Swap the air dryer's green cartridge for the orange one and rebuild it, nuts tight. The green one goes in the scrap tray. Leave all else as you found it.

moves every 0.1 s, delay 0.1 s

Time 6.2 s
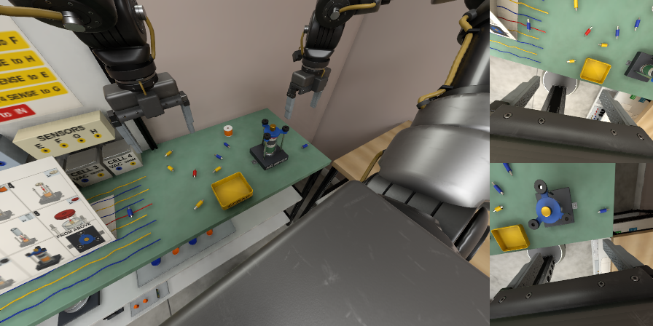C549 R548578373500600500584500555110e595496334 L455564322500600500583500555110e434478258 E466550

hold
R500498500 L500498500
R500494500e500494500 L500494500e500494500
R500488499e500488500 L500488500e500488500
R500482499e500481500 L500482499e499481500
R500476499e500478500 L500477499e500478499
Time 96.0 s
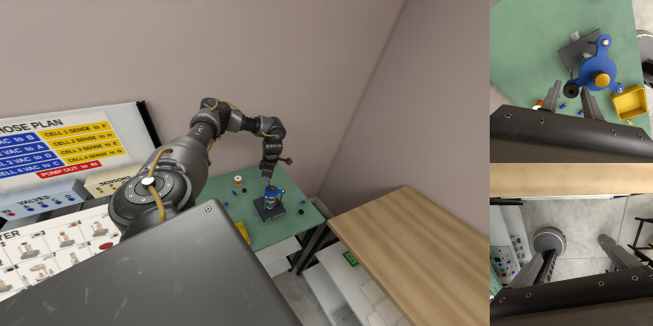C541 R643581182500600500555500417110e604499134 L529654391500600500459500409037e475561380 E556541

L500500499500565500500
L500500500500565500500e503491500
L500500500500564500500
L500499500500564500500
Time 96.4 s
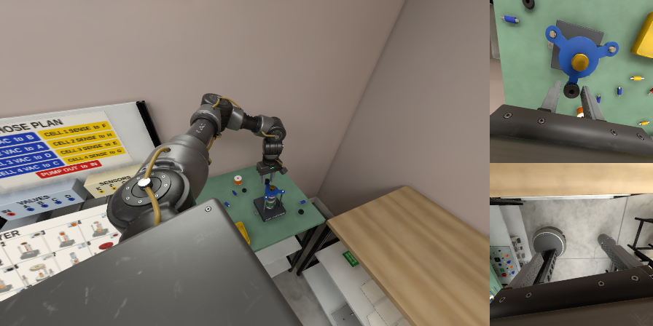C541 R643581182500600500555500417110e604499134 L529654391500600500404500473037e476558380 E556541

L499501499499565500500
L500500500499565500500e504491501
L500500501500565500500
L500499500500564499500
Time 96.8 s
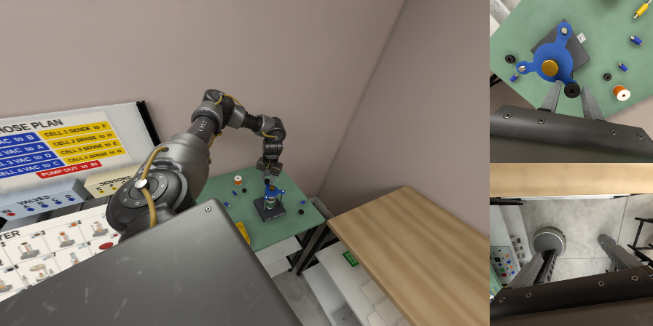C541 R643581182500600500555500417110e604498134 L529654391499600500418500557037e477555380 E556541

L500499500500565499500
L500500500500565500500
L500500500500565500500
L500500500500565500500e498502501
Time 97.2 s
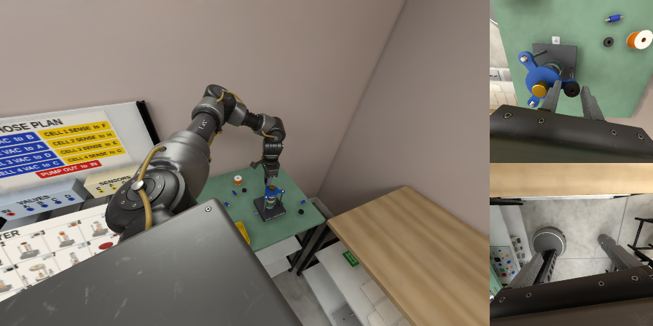C541 R643581182500600500555500417110e604498134 L529654391500600500491500600037e478552380 E556541

L500500500500564500500
L499500500500564500500
L500500500500561500464e499500501
L500500500500541500500
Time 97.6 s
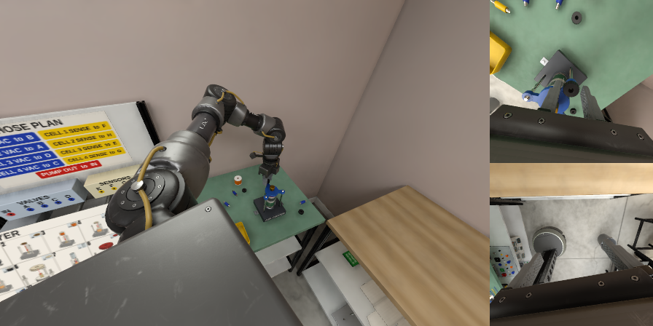C541 R643581182500600500555500417110e604499134 L529654391500600500570500572037e479551380 E556541

hold
L500499500
L501499500500500500500
hold
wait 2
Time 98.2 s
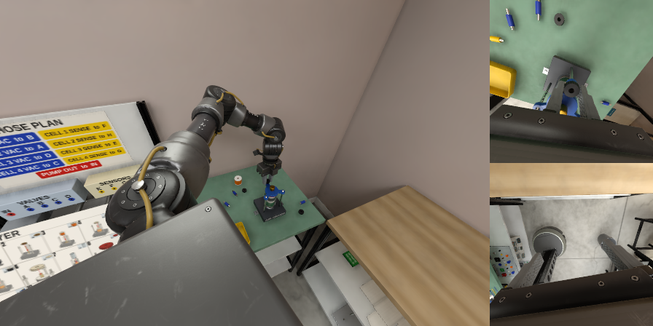C541 R643581182500600500555500417110e604499134 L529654391500600500586500551027e478552380 E556541

L501499500500476500500
L501499500500451500500
L500499500500437500500
L500499500500434500500
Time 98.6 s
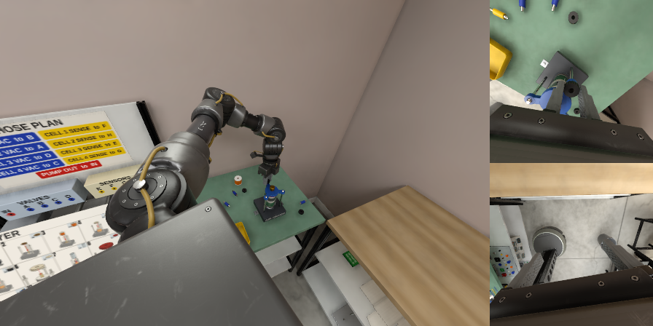C541 R643581182500600500555500417110e604499134 L529654391500600500559500581027e478553380 E556541

L500499500500435500500
L500499500500435500500e498507501
L500499499500436500500
L500499499500435500500
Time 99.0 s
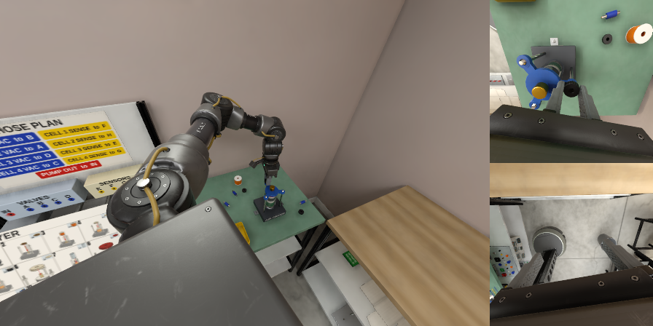C541 R643581182500600500555500417110e604499134 L529654391500600500476500597027e476557380 E556541

L500499499500435500500
L500499499500435500500e498505500
L501499498500435500500
L501499498500436500500
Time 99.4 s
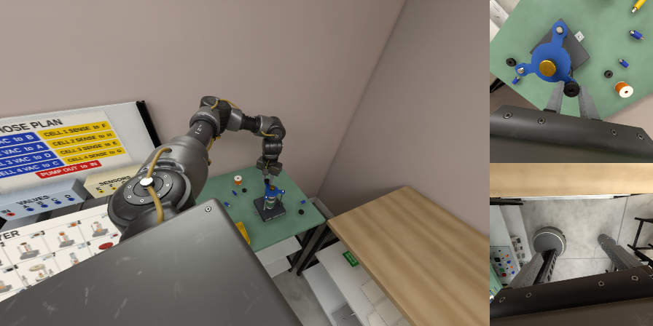C541 R643581182500600500555500417110e604499134 L529654391500600500410500544027e475560380 E556541

L501499498500435500500
L501499498500435500500
L501499498500435501500
L501499498500435501500e503499500
